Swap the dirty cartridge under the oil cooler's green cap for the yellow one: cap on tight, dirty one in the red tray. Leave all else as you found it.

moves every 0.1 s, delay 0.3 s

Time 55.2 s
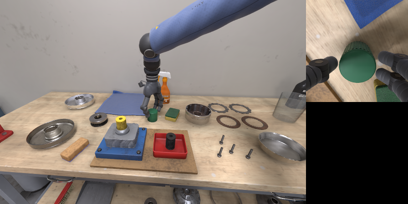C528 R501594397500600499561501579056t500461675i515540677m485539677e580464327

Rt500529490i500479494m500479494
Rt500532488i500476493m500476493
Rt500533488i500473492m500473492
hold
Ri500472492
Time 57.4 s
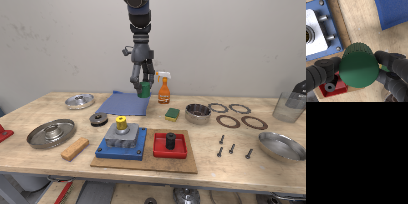C528 R489550379500600500538500592047t500466676i515536678m485535678e573441302

R473504458499481500500
R477509465499481500500
R485514478499482500500
R492516489499485501500
R497510496499492501500
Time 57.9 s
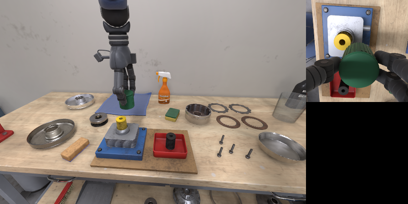C528 R474551355501600501504499600047t500466676i515536678m485535678e570437295

hold
R499499499
hold
R499501499
R500507498
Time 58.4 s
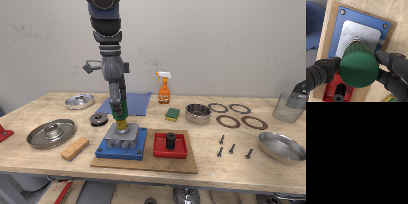C528 R470557349500600500484500599047t500466676i515536678m485535678e568437296

R500514497
R500521498
R499524499
R499520499
R499513499
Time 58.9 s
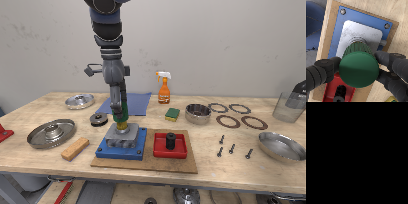C528 R471560349500600500484500599047t500466676i515536678m485535678e569438298

R499508499e498502503
R499507499e498502503
hold
hold
R500502500
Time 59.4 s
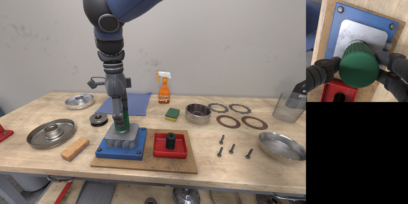C528 R471570348500600499484501599047t500465676i515535678m485535678e568441302

hold
R499499499500500500500
hold
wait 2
R499499499
hold
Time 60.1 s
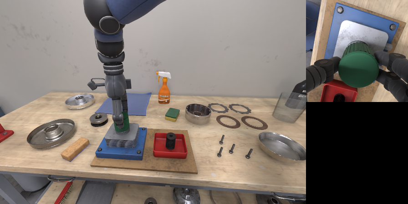C528 R471570348500600500484500599047t500465676i515535678m485534677e568441303

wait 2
R499499499500502500500t500531489i500474492m500476493
R499501499500515500500t500515496i500487497m500488497
R500502500500530499500t500499500i500499500m500499500
R500502500499542500500t500501500i500499500m500499500
R500502499500549500500t500501500i500499500m500499500
R500502499500552500500t500501500m500499500e507513517
R499501499500552499500t500505499i500496499m500497500
